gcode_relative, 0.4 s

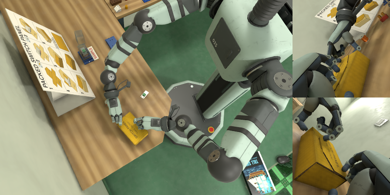R 559 80 32, 3 48 -88, 9 87 48, 25, tips 13 11 90, 14 61 90, 5 36 63, -9 34 55. L 473 125 39, 43 -16 -89, -82 33 -46, 28, tips 13 -12 90, 13 -68 92, 5 -37 63, -8 -34 56. Base. Camera 568 332 947, -16 -33 -93, -95 31 5

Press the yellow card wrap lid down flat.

T1 G91 G1 X0.2 Y0.3 Z-0.2 A0.0 B0.0 C0.0 S29.8
T1 M100 (index) -0.4 4.8 0.4
T2 G91 G1 X0.3 Y0.0 Z-4.2 A0.0 B0.0 C0.0 S27.7
